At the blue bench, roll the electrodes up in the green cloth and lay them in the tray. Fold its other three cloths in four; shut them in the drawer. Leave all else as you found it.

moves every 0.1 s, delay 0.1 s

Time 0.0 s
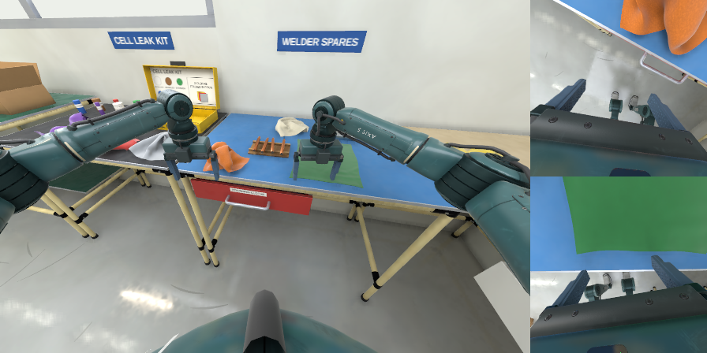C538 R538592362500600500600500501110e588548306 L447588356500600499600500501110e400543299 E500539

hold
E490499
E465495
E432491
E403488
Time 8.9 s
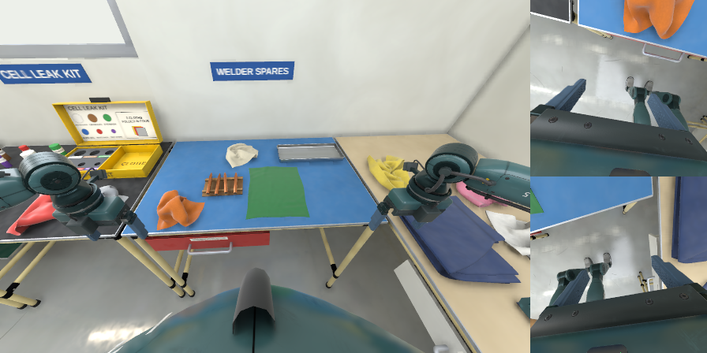C542 R588606315500600500600500503110e633545254 L408606310500600500600500503110e367544248 E499543

hold
hold
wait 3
B506499500
B519498501
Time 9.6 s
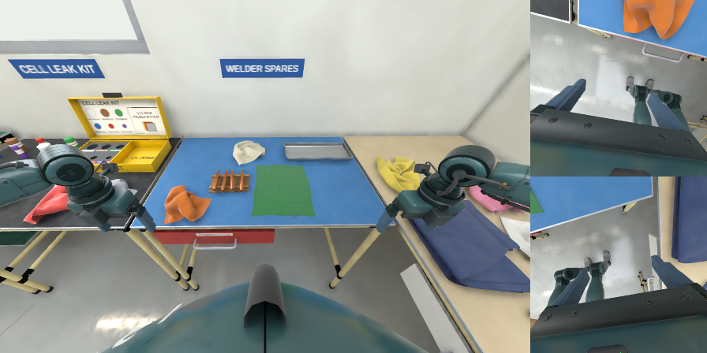C542 R590606313500600500600500500110e633545252 L410606312500600500600500500110e367544252 E500543

B535497501
B548497501
B556496502
B559496502
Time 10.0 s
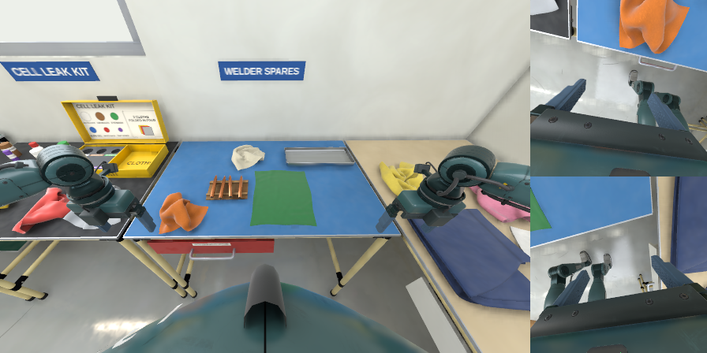C542 R590606313500600500600500500110e633545251 L410606312500600500600500500110e367544251 E500543

B559495502
B553496501
B544496501
B532497501
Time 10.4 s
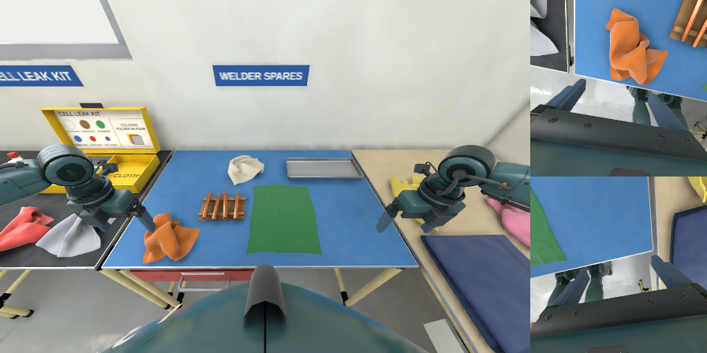C543 R590606313500600500600500500110e633545253 L410606312500600500600500500110e367544252 E500543

B518499501
hold
hold
hold
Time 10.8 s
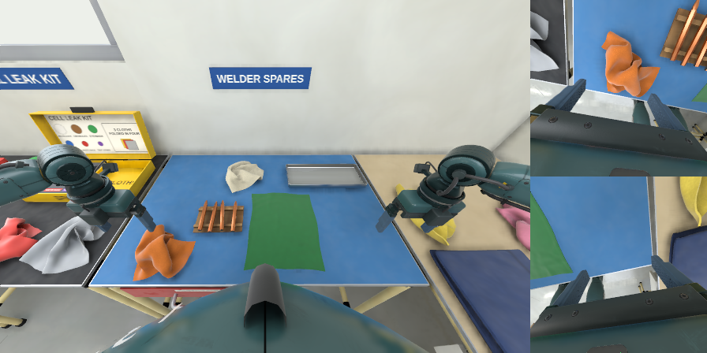C543 R590606313500600500600500500110e633545251 L410606312500600500600500500110e367544251 E500543

hold
hold
hold
hold
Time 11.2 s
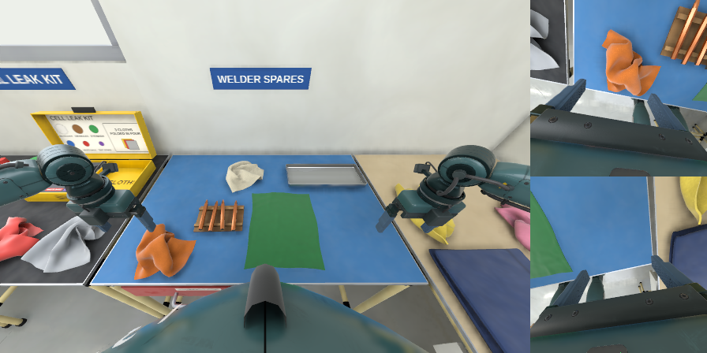C543 R590606313500600500600500500110e633545251 L410606312500600500600500500110e367544251 E500543

E500508
E500526
E500544
E500548
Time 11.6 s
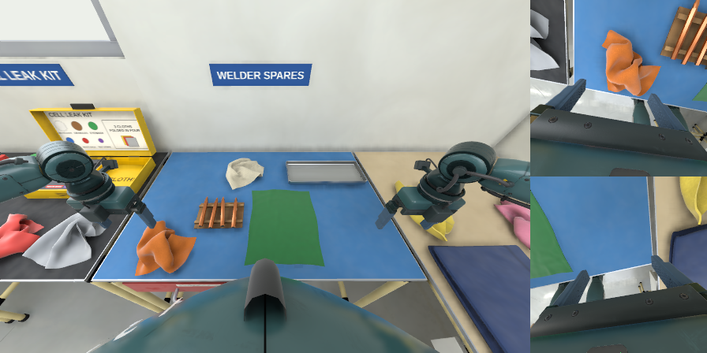C544 R590606313500600500600500500110e633544252 L410605312500600500600500500110e367543251 E500545

hold
hold
hold
hold
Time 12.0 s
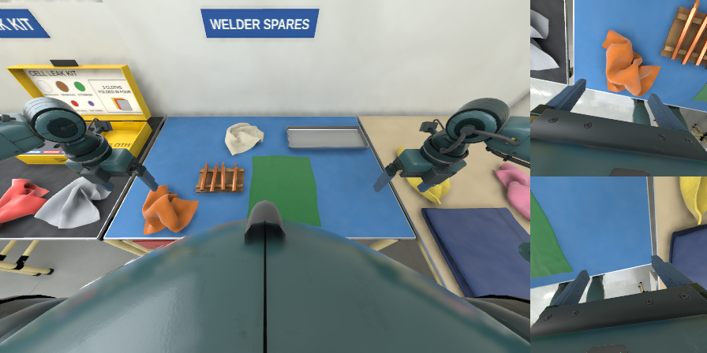C554 R590603315500600500600500500110e633541254 L410602315500600500600500500110e367540254 E500554

hold
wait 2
L508502504500500500496
L517504508500500500487
L527506514
